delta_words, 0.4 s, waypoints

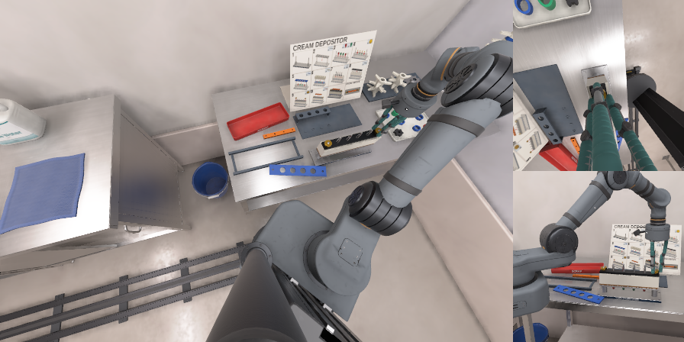R 531 621 432, 0 100 0, 73 0 -69, 28. Base. Camera 766, 0 93 36, 100 0 0

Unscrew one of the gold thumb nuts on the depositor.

R ccw 51 close 13 B500500500
